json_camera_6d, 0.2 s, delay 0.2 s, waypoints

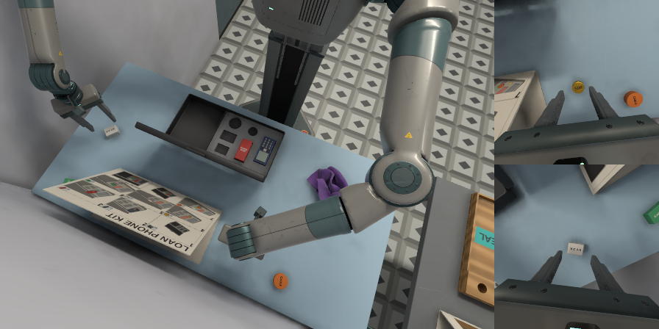R -534 -154 907, -2 32 95, -87 45 -17, 72. L -15 254 804, -3 31 95, 92 39 -10, 62. Base. Camera 903, 3 -31 -95
{"right": {"position": [-0.534, -0.154, 0.907], "rotation": [0.485, 0.833, -0.266, -0.874, 0.454, -0.174], "gripper": 0.072}, "left": {"position": [-0.015, 0.254, 0.804], "rotation": [0.402, -0.866, 0.297, 0.915, 0.390, -0.102], "gripper": 0.062}, "base": [0.000, 0.000, 0.000]}

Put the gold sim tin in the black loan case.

{"right": {"position": [-0.534, -0.153, 0.907], "rotation": [0.493, 0.829, -0.264, -0.869, 0.461, -0.178], "gripper": 0.072}, "left": {"position": [-0.012, 0.266, 0.840], "rotation": [0.392, -0.870, 0.299, 0.919, 0.380, -0.100], "gripper": 0.062}, "base": [0.000, 0.000, 0.000]}
